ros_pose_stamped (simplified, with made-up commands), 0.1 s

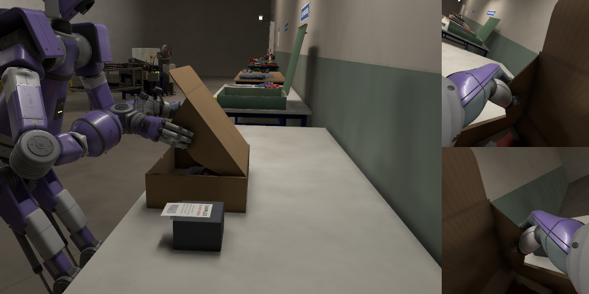R 503 -175 1014, 93 15 -34, 22 -96 18, 0, tips 16 39 124, 21 56 126, 5 51 126, -13 52 121. L 505 165 1015, 93 -16 -34, -23 -96 -18, 0, tips 16 -40 124, 21 -57 126, 4 -52 124, -12 -49 121. Base. Camera 685 -1186 1251, -9 96 -25, 100 9 1
right_pose: {position: {x: 0.5035, y: -0.1751, z: 1.0138}, orientation: {x: 0.807, y: 0.146, z: 0.572, w: 0.010}}
right_gripper: {position: 0.0000}
right_thumb: {thumb_x: 0.0156, thumb_y: 0.0392, thumb_z: 0.1243}
right_index: {index_x: 0.0211, index_y: 0.0556, index_z: 0.1256}
right_middle: {middle_x: 0.0045, middle_y: 0.0506, middle_z: 0.1257}
right_ring: {ring_x: -0.0127, ring_y: 0.0521, ring_z: 0.1210}
left_pose: {position: {x: 0.5053, y: 0.1645, z: 1.0145}, orientation: {x: -0.805, y: 0.149, z: -0.574, w: 0.007}}
left_gripper: {position: 0.0000}
left_thumb: {thumb_x: 0.0158, thumb_y: -0.0402, thumb_z: 0.1237}
left_index: {index_x: 0.0208, index_y: -0.0573, index_z: 0.1262}
left_middle: {middle_x: 0.0044, middle_y: -0.0521, middle_z: 0.1243}
left_ring: {ring_x: -0.0124, ring_y: -0.0490, ring_z: 0.1208}
base: {forward: 0.0000, left: 0.0000, turn_left: 0.000}

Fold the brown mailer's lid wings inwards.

right_pose: {position: {x: 0.4987, y: -0.1741, z: 1.0025}, orientation: {x: 0.793, y: 0.152, z: 0.589, w: 0.014}}
right_thumb: {thumb_x: 0.0121, thumb_y: 0.0502, thumb_z: 0.1202}
right_index: {index_x: 0.0209, index_y: 0.0467, index_z: 0.1226}
right_middle: {middle_x: 0.0048, middle_y: 0.0458, middle_z: 0.1234}
right_ring: {ring_x: -0.0127, ring_y: 0.0519, ring_z: 0.1210}
left_pose: {position: {x: 0.5005, y: 0.1623, z: 1.0022}, orientation: {x: -0.792, y: 0.152, z: -0.591, w: 0.008}}
left_gripper: {position: 0.0006}
left_thumb: {thumb_x: 0.0126, thumb_y: -0.0475, thumb_z: 0.1209}
left_index: {index_x: 0.0204, index_y: -0.0452, index_z: 0.1222}
left_middle: {middle_x: 0.0044, middle_y: -0.0509, middle_z: 0.1238}
left_ring: {ring_x: -0.0125, ring_y: -0.0491, ring_z: 0.1209}
base: {forward: 0.0001, left: 0.0002, turn_left: 0.000}
